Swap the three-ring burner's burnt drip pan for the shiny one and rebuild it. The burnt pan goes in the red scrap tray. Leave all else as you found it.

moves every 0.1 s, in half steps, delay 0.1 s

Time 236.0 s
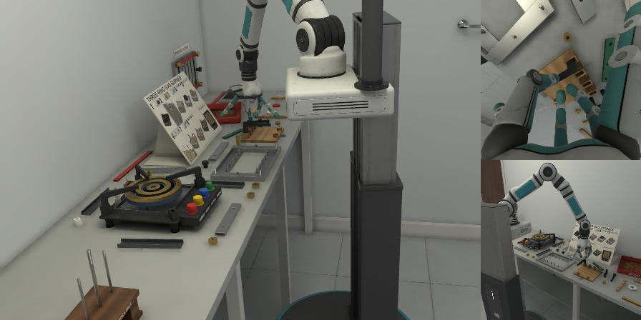C522 R497660755500600500525500597019t500482647i612463629m510514647r490514646l389464631e522514701

hold
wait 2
R503506498
R503514498
R503522498500498500500
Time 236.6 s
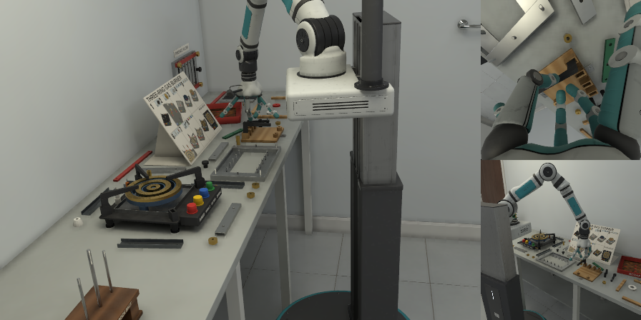C522 R497661754500600500525500597019t500482647i612463629m510514647r490514646l389464631e521515701

R503524498
R503522498
R502516499
R501508497
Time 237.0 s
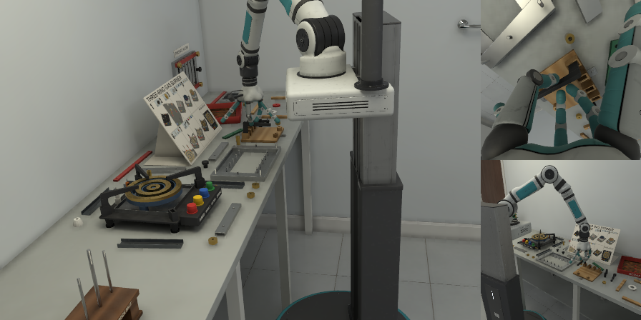C522 R497666755500600500525500597019t500482647i612463629m510514647r490514646l389464631e521518703

hold
hold
Rt500502500m499498500r501499500l498499498
R502498499t500505500m497496500r502496500
Rt500505500
